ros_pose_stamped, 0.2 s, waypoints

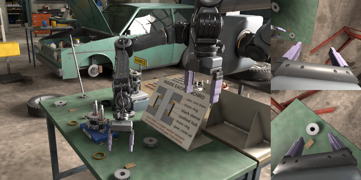R 591 3 97, 37 48 -79, 79 -61 0, 83. L 500 343 447, 0 0 -100, 0 100 0, 94. Base. Camera 1099 861 732, -53 -78 -34, -83 56 1
right_pose: {position: {x: 0.5913, y: 0.0028, z: 0.0966}, orientation: {x: -0.850, y: -0.418, z: -0.288, w: 0.142}}
right_gripper: {position: 0.0832}
left_pose: {position: {x: 0.4997, y: 0.3431, z: 0.4467}, orientation: {x: 0.000, y: -1.000, z: -0.001, w: 0.000}}
left_gripper: {position: 0.0940}
base: {forward: 0.0000, left: 0.0000, turn_left: 0.000}

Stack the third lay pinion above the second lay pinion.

right_pose: {position: {x: 0.6082, y: 0.0410, z: 0.0825}, orientation: {x: -0.813, y: -0.478, z: -0.286, w: 0.168}}
left_pose: {position: {x: 0.4997, y: 0.3431, z: 0.4463}, orientation: {x: 0.000, y: -1.000, z: 0.000, w: 0.000}}
base: {forward: 0.0001, left: 0.0001, turn_left: 0.000}
